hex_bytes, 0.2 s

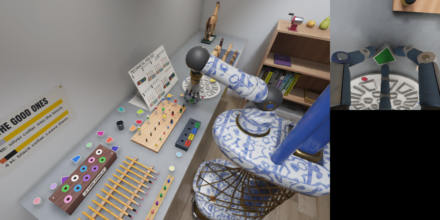R 194 795 900, -1 100 0, -58 0 82, 41, tips 0 -29 146, 25 15 146, -24 14 146. Base. Camera 822, 1 70 71, 100 -2 0

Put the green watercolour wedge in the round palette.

800800834800800800B6A800800800800800800800800800800800800
